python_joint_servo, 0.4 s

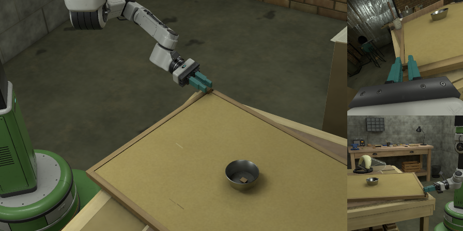R joints -73 68 116 138 0 -19 132, 692 -180 62, 56 -81 -18, -83 -54 -17, 18. Torso joints 416. Camera 352 -1715 1258, 10 76 -64, 98 -20 -8
arm.servo_j([-1.266, 1.193, 2.032, 2.416, 0.004, -0.328, 2.305])
arm.gripper.move(0.018)
torso.move(0.416)

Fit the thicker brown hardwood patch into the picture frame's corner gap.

arm.servo_j([-1.180, 1.305, 1.982, 2.410, -0.145, -0.397, 2.224])
arm.gripper.move(0.012)
